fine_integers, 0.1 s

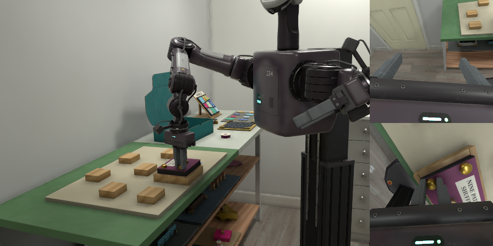R 420 -82 82, 0 0 -100, 47 -88 0, 19. L 318 501 333, 76 -42 -49, -58 -78 -23, 110. Base. Camera 738 1137 491, -26 -94 -20, -96 28 -5
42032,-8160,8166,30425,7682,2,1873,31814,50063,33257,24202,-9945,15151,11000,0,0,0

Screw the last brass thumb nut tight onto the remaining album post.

42133,-8172,8016,31432,231,67,0,31881,50053,33234,24201,-9963,15161,11000,-28,0,7
